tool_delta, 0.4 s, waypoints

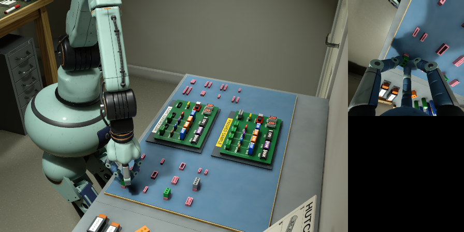R -131 786 835, 0 100 1, 94 0 -34, 6, tips 0 -16 146, 5 7 143, -5 7 143. Base. Camera 1684, 0 56 83, 100 -1 0

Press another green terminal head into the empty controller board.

R510501452501499500519t500529481i474481475m527480474 B500500500
